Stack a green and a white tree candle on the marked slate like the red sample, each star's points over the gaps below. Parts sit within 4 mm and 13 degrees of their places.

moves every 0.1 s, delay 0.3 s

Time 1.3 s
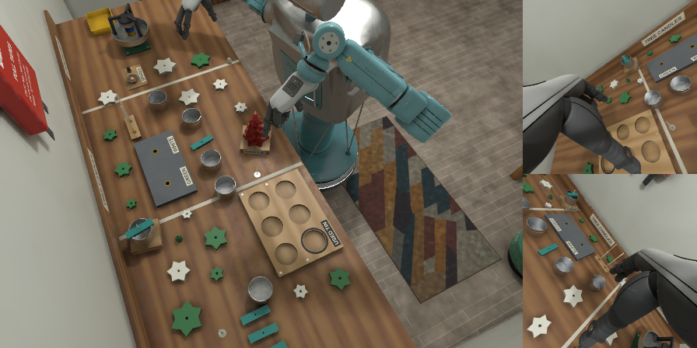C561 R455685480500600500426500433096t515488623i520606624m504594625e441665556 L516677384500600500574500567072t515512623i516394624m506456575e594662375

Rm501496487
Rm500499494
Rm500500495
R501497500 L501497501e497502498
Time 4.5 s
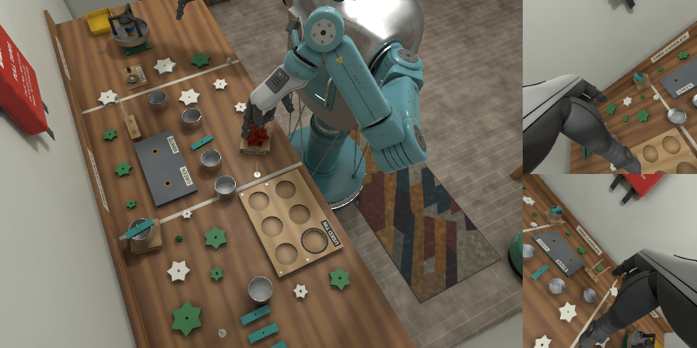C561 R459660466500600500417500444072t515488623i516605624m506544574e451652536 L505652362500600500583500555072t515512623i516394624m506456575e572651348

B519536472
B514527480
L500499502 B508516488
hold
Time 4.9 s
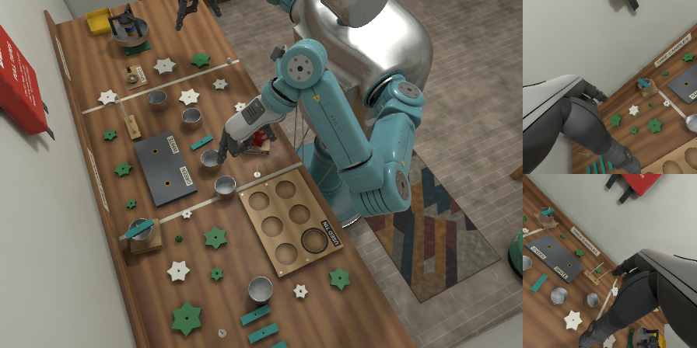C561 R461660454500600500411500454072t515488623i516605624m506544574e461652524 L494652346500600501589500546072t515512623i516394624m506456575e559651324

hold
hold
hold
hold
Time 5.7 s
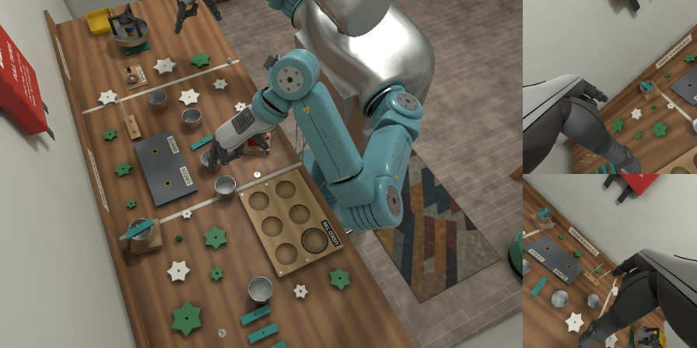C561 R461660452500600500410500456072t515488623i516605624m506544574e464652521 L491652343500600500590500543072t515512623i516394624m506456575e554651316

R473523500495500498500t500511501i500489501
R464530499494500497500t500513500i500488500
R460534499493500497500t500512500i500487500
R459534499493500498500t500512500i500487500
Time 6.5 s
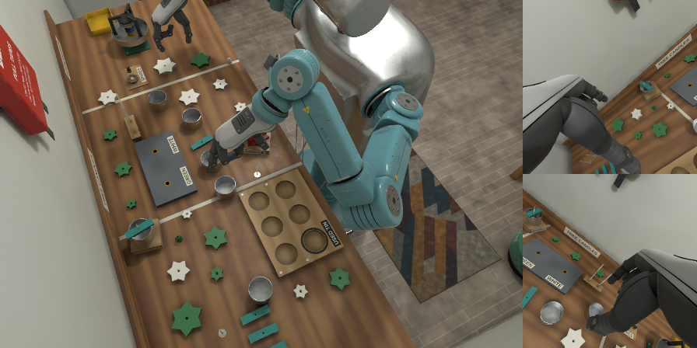C561 R440678451506599488410500456039t515509624i516582625m506544574e467665530 L491652343500600500590500543072t515512623i516394624m506456575e554651316

R459534499493500498500t500509500i500496500
R459535498493500498500t500508500i499496500e499512497
R459535498493500497500t500503500i499496500
R459534498493500497500i500499500
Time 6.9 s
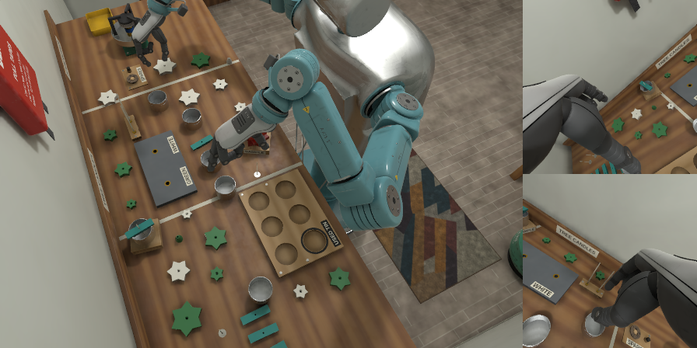C561 R423692450511597479410501457019t515522624i516568625m506544574e468673532 L491652343500600500590500543072t515512623i516394624m506456575e554651316

R459535498493500497500t500505499i501495499m500500499
R459535498493501498500t500502500i500499500m500500501
R460535498493501498500t500503499i500497499m500499500
R462533497494500498500t500505499i500494499m500500498
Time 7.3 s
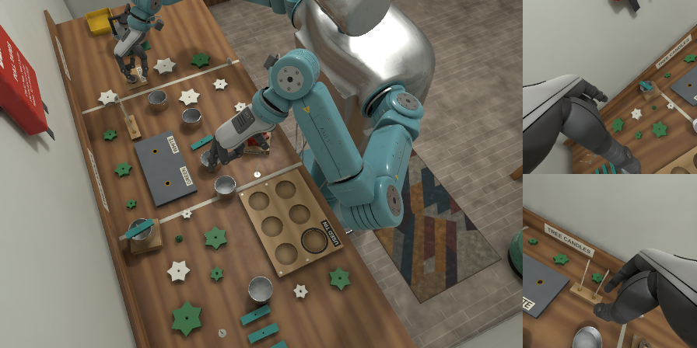C561 R405707449515594470410501456012t515527624i515566625m506544574e466679529 L491652343500600500590500543072t515512623i516394624m506456575e554651316

R469526497495500498500t500499500i500501500m500500501
R478517498496500499500m500500501
R489508499
hold
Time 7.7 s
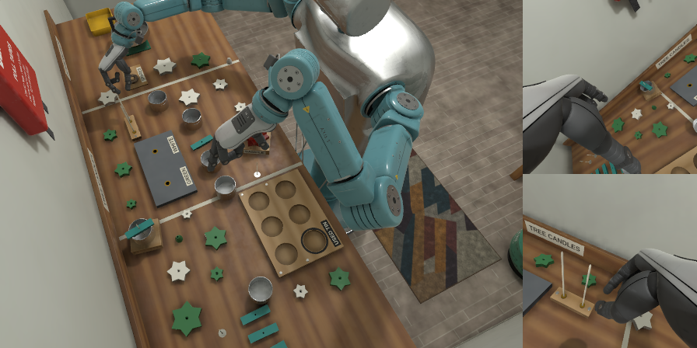C561 R389721448519590462410501457005t515532623i516561624m506544573e463685519 L491652343500600500590500543072t515512623i516394624m506456575e554651316

R500500499
hold
hold
R503503494
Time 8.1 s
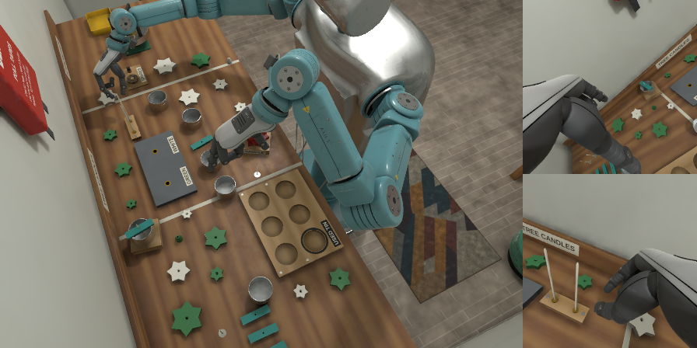C561 R385724448520589459410500457009t515529624i516564625m506543574e461687512 L491652343500600500590500543072t515512623i516394624m506456575e554651316

R506506488
R508509483500501500500
R508510482
R508509484
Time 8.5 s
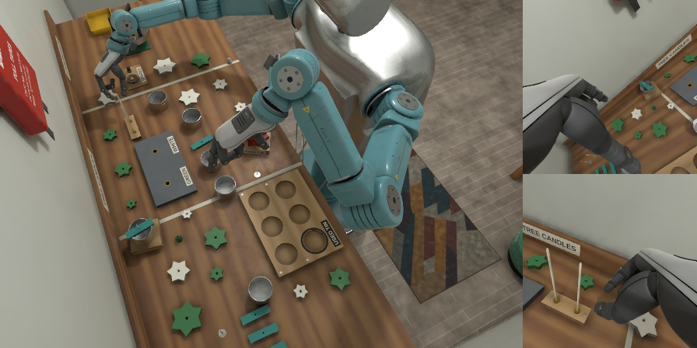C561 R386725446519589459410500457009t515529624i516564625m506543574e461688512 L491652343500600500590500543072t515512623i516394624m506456575e554651316

R507507487
R504505491
R502503495
R501501498
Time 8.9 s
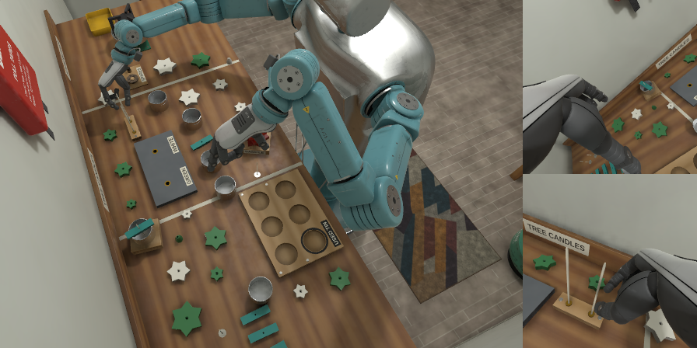C561 R389729439519589459409500457009t515529624i516564625m506543574e461690511 L491652343500600500590500543072t515512623i516394624m506456575e554651316

hold
hold
Rt500502500i500499500
Rt500504500i500497500
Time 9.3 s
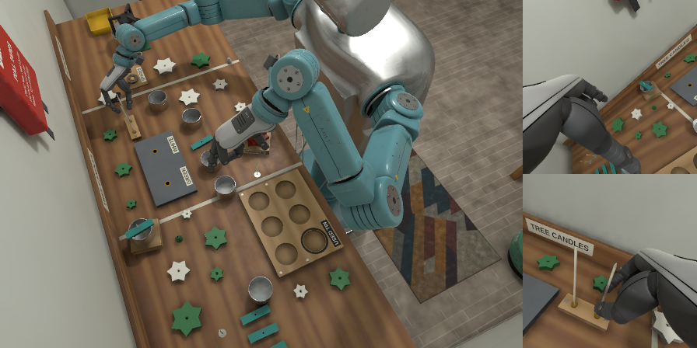C561 R390730437519589459410500457009t515529624i516564625m506543574e461691510 L491652343500600500590500543072t515512623i516394624m506456575e554651316

Rt500504500
Rt500504500i500497500
Rt500503500i500496500
Rt500503500
Rt500503500i500496500
Rt499503500i500496500
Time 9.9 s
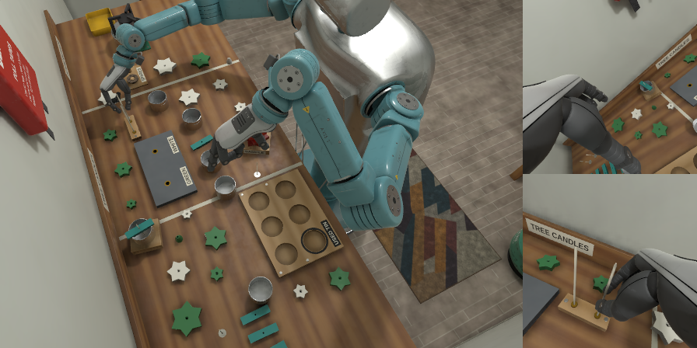C561 R390730437519589459410500457003t515534624i516561625m506543574e461691511 L491652343500600500590500543072t515512623i516394624m506456575e554651316

Rt499503500i500496500
Rt500504500i501496500
Rt500504500i500496500
Rt501500500i500498500
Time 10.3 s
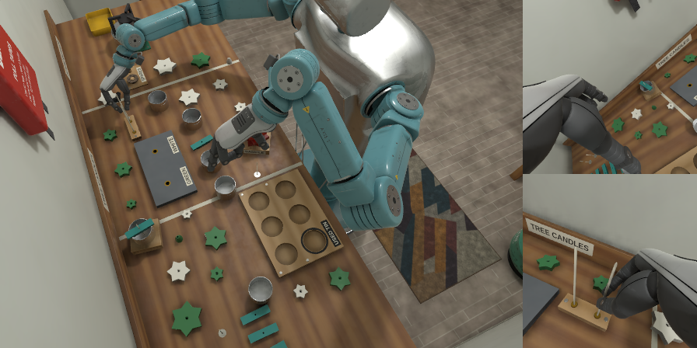C561 R390730437519589459410500457000t515537624i516556625m506543574e461691511 L491652343500600500590500543072t515512623i516394624m506456575e554651316

Rt500501499i500498499m500500499
Rt500503499i500497499m500500498
Rt500505499i500497499m500500497
hold
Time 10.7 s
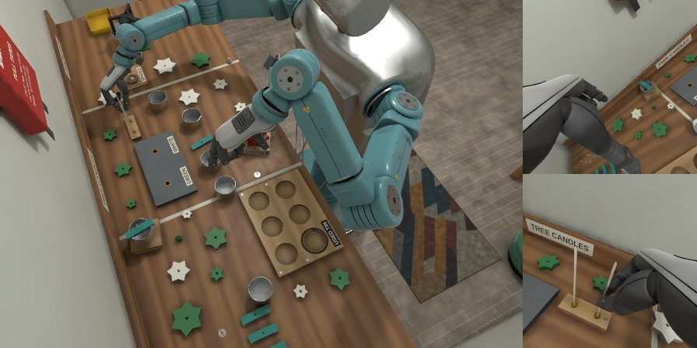C561 R390730437519589459410500457000t515538625i516554626m506543574e461691511 L491652343500600500590500543072t515512623i516394624m506456575e554651316

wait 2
R500498500
R500496500
R500491500
R500487500
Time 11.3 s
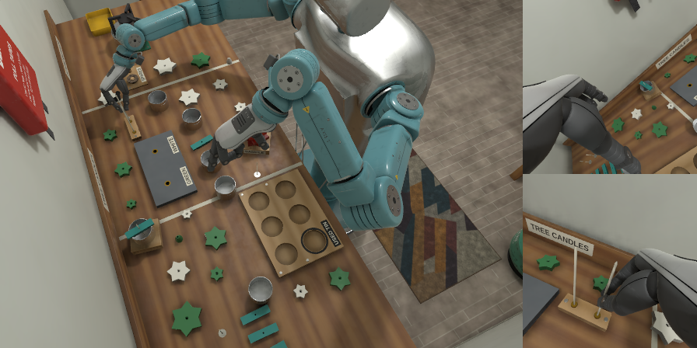C561 R390730437519589459410500457000t515539624i516554626m506543571e461691511 L491652343500600500590500543072t515512623i516394624m506456575e554651316

R500486500e498491502
R500489500
R500494500
hold
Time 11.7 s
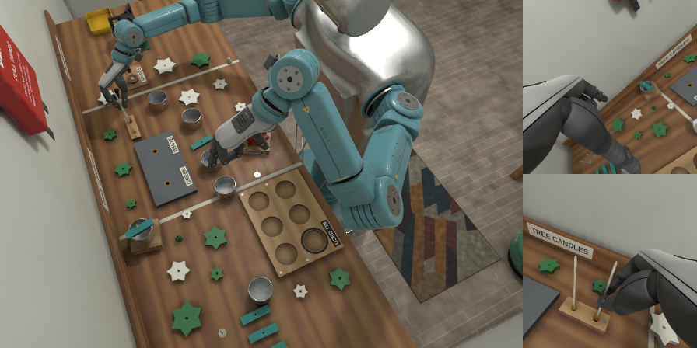C561 R390726437519589459409500457000t515539624i516554626m506543571e461690511 L491652343500600500590500543072t515512623i516394624m506456575e554651316

R500499500
hold
hold
R501499499
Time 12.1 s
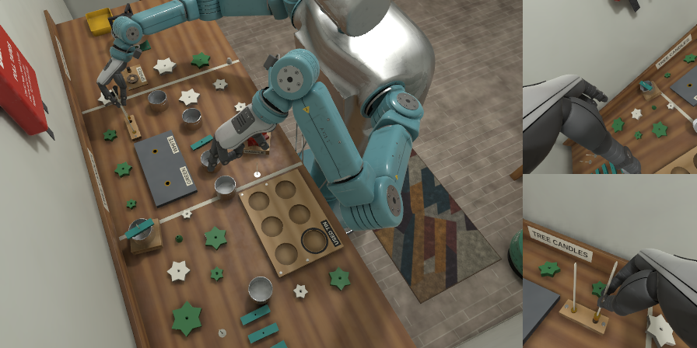C561 R390724437519589459409500457000t515539624i516554626m506543571e461688511 L491652343500600500590500543072t515512623i516394624m506456575e554651316

R503497498
R508494497
R513490496
R519486493
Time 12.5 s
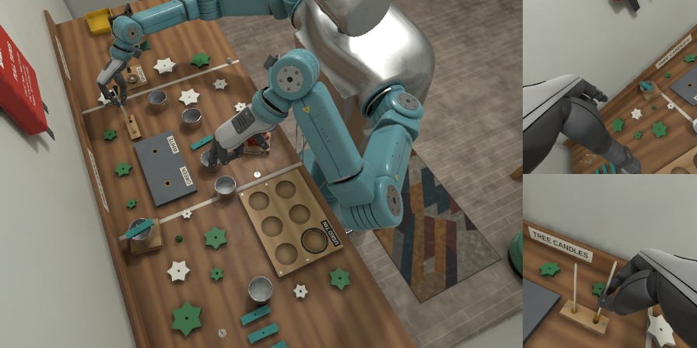C561 R390723437519589459410500457000t515539624i516554626m506543571e461687511 L491652343500600500590500543072t515512623i516394624m506456575e554651316

R525482488
R529482482
R531484477
R530489472500499499500
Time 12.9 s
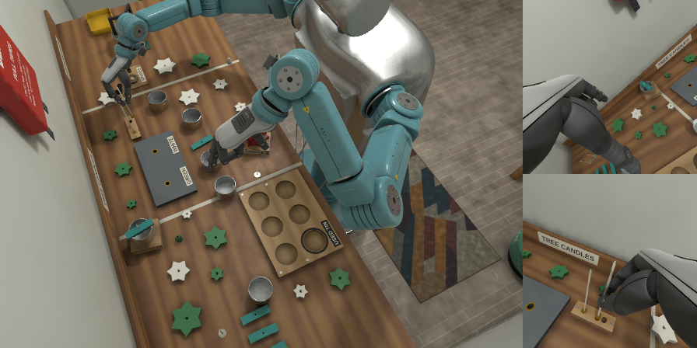C561 R397718435519589459409500458000t515539624i516554626m506543571e461686515 L491652343500600500590500543072t515512623i516394624m506456575e554651316

R528494467
R525501461e494500481
R522506458e493501475
R519510457
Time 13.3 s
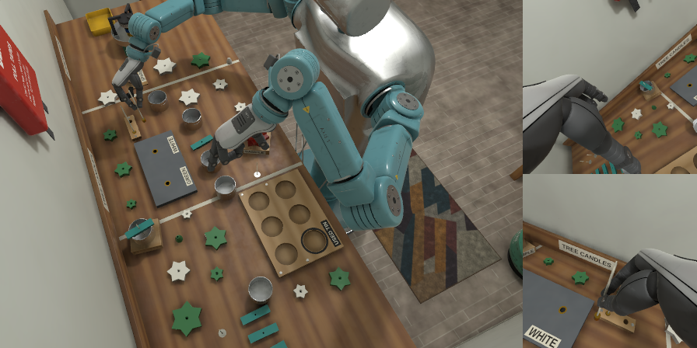C561 R409712424519589459410500457000t515539624i516554626m506543571e461685516 L491652343500600500590500543072t515512623i516394624m506456575e554651316

R517513456
R516515457
R515514458
R514512462
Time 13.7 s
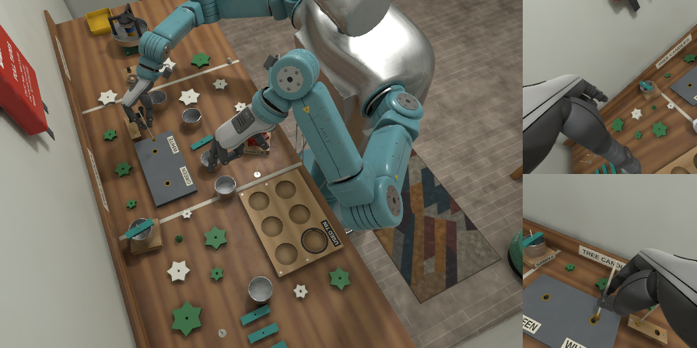C561 R418715407520589459410500457000t515539624i516554626m506543571e459686506 L491652343500600500590500543072t515512623i516394624m506456575e554651316

R512510467
R510509474
R507507481e501500485
R504504488
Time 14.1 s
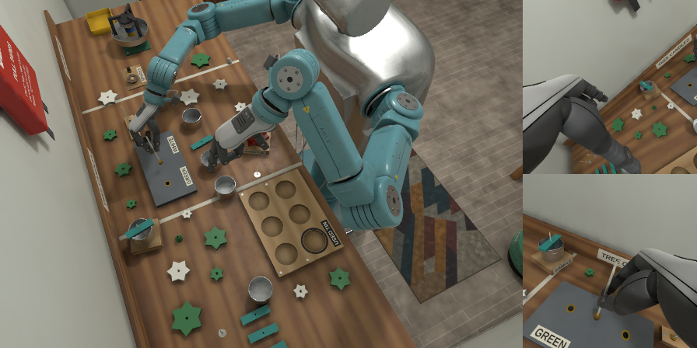C561 R425721390520589459410501457000t515539624i516554626m506543571e458690491 L491652343500600500590500543072t515512623i516394624m506456575e554651316

R502501494
R501501498
hold
R500500500
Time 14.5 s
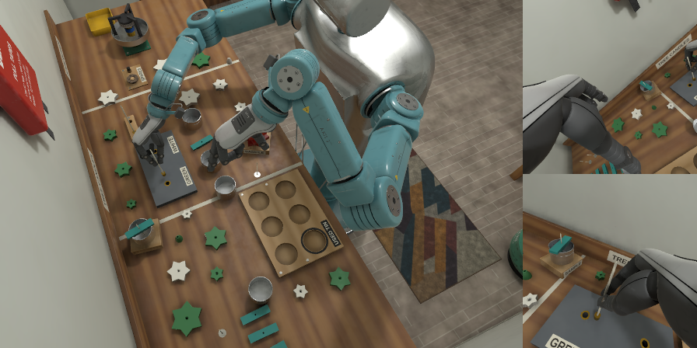C561 R427723382520589459410500457000t515539624i516554626m506543571e459690484 L491652343500600500590500543072t515512623i516394624m506456575e554651316

hold
hold
hold
hold
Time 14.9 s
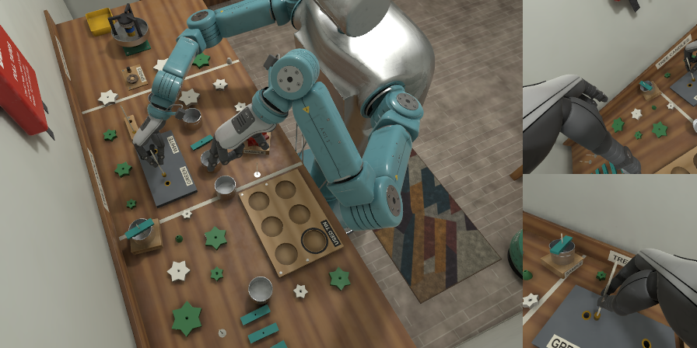C561 R428723382520589459410500457000t515539624i516554626m506543571e459690483 L491652343500600500590500543072t515512623i516394624m506456575e554651316

hold
hold
hold
R500501499
R501501498
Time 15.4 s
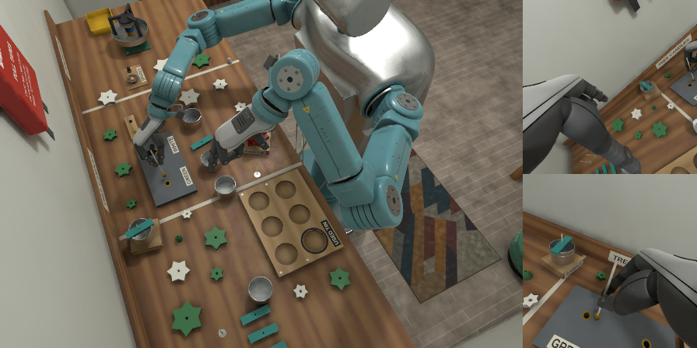C561 R428723382520589459410500457000t515539624i516554626m506543571e459690483 L491652343500600500590500543072t515512623i516394624m506456575e554651316

R502502496
R502502495
R503503493
R503504493
R503504493
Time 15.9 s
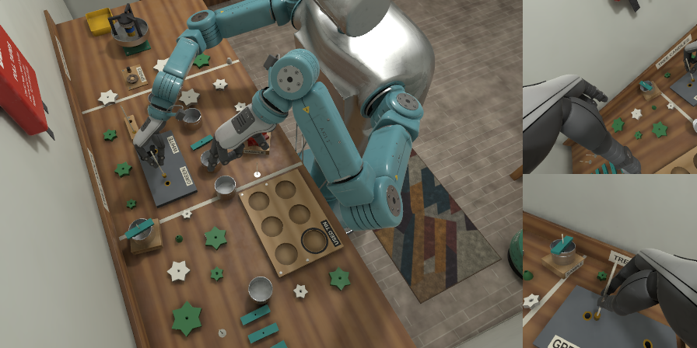C561 R428724381520589459410500457000t515539624i516554626m506543571e459691483 L491652343500600500590500543072t515512623i516394624m506456575e554651316

R502503494
R502502496
R501501498
hold
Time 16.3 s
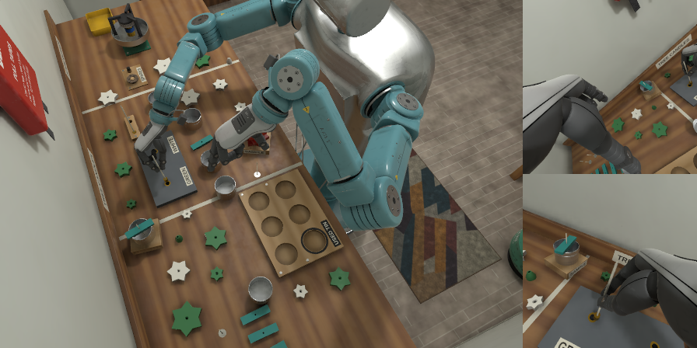C561 R429725379520589459410500457000t515539624i516554626m506543571e459691480 L491652343500600500590500543072t515512623i516394624m506456575e554651316

R500500499
hold
hold
hold
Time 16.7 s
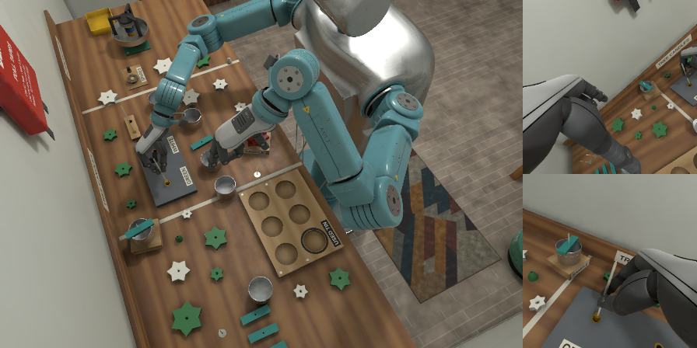C561 R430726377520589459410500457000t515539624i516554626m506543571e460692479 L491652343500600500590500543072t515512623i516394624m506456575e554651316

R500501500
R500502500
R500503500
R500503500
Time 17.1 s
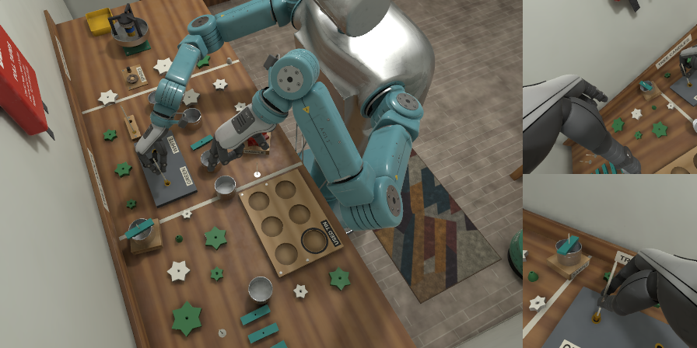C561 R430726377520589459410500457000t515539624i516554626m506543571e460692479 L491652343500600500590500543072t515512623i516394624m506456575e554651316

R500503500
R500503500
hold
hold
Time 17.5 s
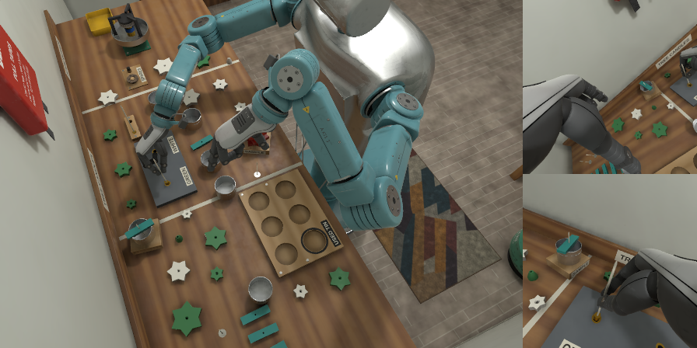C561 R429727377520589459410500457000t515539624i516554626m506543571e460692479 L491652343500600500590500543072t515512623i516394624m506456575e554651316

hold
R501501501
R501503501
R501505501
R500505500
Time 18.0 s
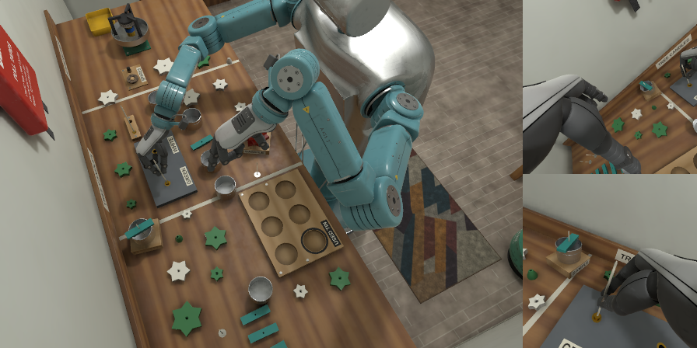C561 R430728377520589459410500457000t515539624i516554626m506543571e460693479 L491652343500600500590500543072t515512623i516394624m506456575e554651316

R500503500
hold
hold
R500501500
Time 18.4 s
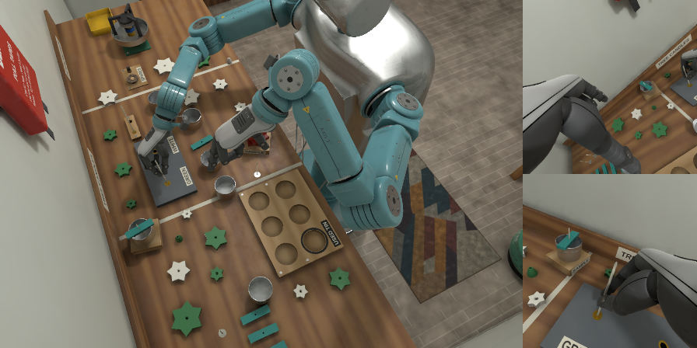C561 R430729377520589459410500457000t515539624i516554626m506543571e460693479 L491652343500600500590500543072t515512623i516394624m506456575e554651316

hold
R500500500
hold
Rt500501500i500498500
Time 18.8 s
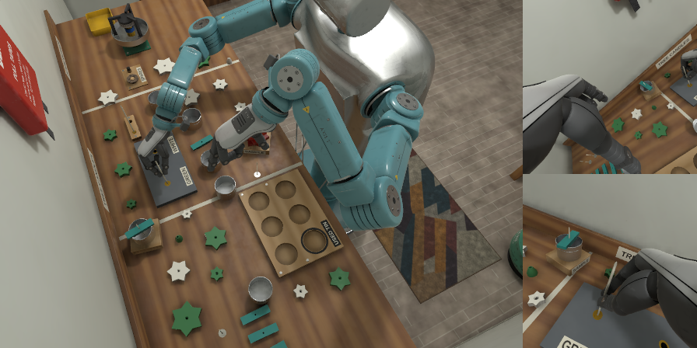C561 R430730377520589459410500457000t515539624i516554626m506543571e460694479 L491652343500600500590500543072t515512623i516394624m506456575e554651316

Rt501500500i500499500
Rt500499500i500501500
Rt500498500i500502500
Rt500498500i500503500
Rt500497500i500503500
Rt500492499i499508499m500500501
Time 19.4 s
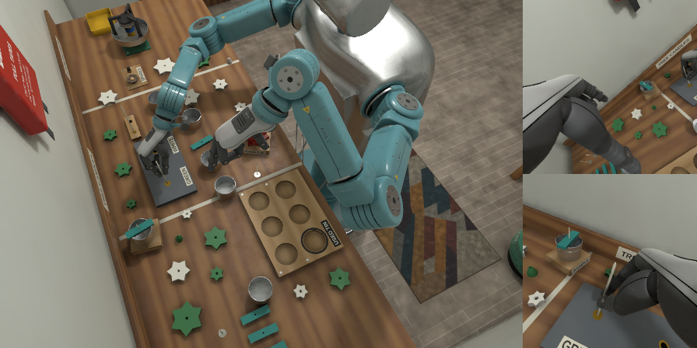C561 R430730377520589459410500457000t515538625i516555626m506543571e460694479 L491652343500600500590500543072t515512623i516394624m506456575e554651316

Rt500492499i499508499m500500502
Rt500494500m500500502
Rm500500502
hold
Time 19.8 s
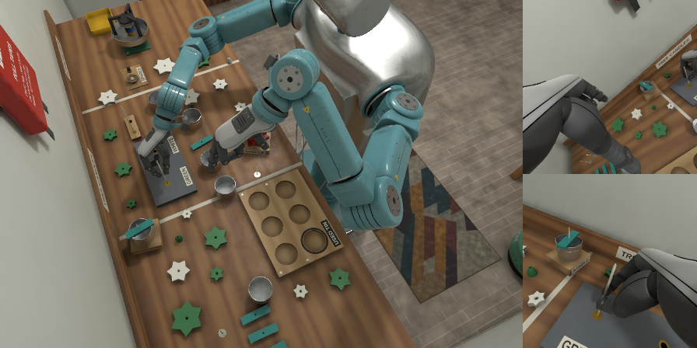C561 R430730377520589459410500457001t515535625i516559626m506543571e460694479 L491652343500600500590500543072t515512623i516394624m506456575e554651316

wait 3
R498498504
R495495511
R493493519
R493492524
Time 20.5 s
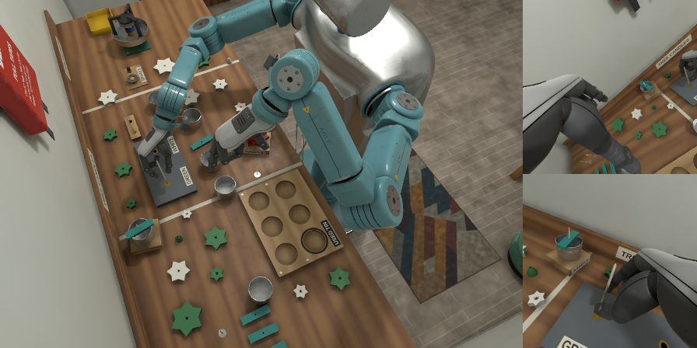C561 R430730377520589459410500457011t515528625i515565625m506544574e460694479 L491652343500600500590500543072t515512623i516394624m506456575e554651316

R493494534
R494497545e499496544
R495498554e502495552
R496498557e506495553
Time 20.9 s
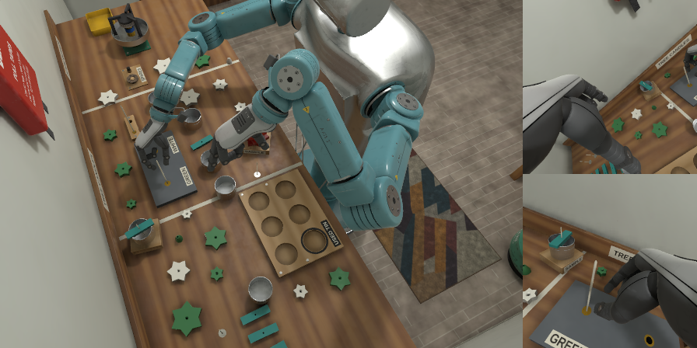C561 R427727384520589459410500457011t515528625i515565625m506544574e459693486 L491652343500600500590500543072t515512623i516394624m506456575e554651316

R496498557e510495552
R496498556e513493550
R492499556e515491546
R486498554500500500500e516490540
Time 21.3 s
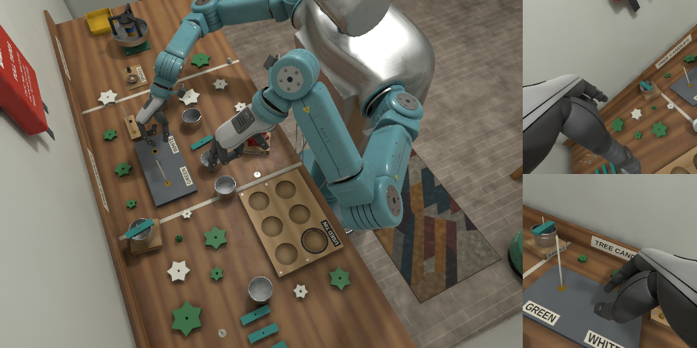C561 R425726406520589459410500457011t515528625i515565625m506544574e460691506 L491652343500600500590500543072t515512623i516394624m506456575e554651316

R475498545e511492525
R460498530e501495504
R448499514
R444499503
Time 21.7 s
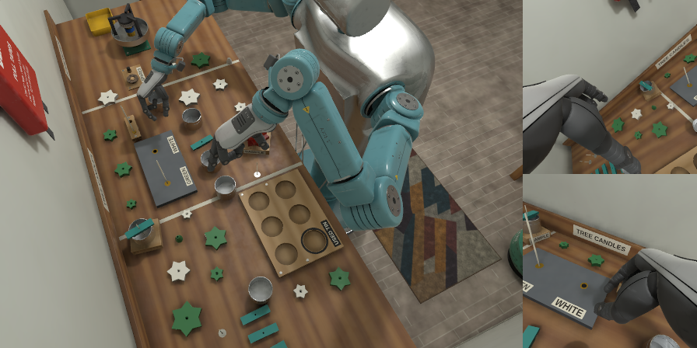C561 R422725429519589459410500457011t515528625i515565625m506544574e466688526 L491652343500600500590500543072t515512623i516394624m506456575e554651316

R450500498
R462499496
R477500497
R490501498
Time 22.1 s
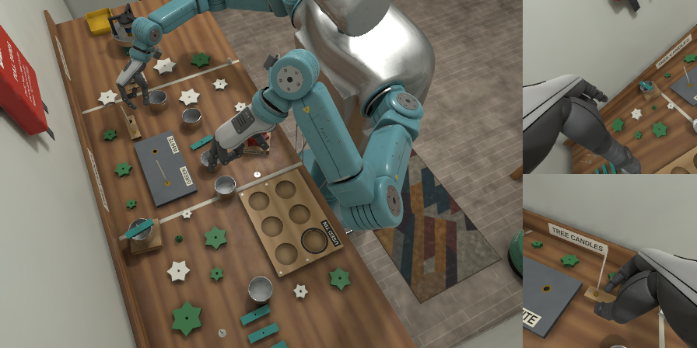C561 R402724437520589459410500457011t515528625i515565625m506544574e464687521 L491652343500600500590500543072t515512623i516394624m506456575e554651316

hold
hold
R500500500
R500500499t501501500i500499500
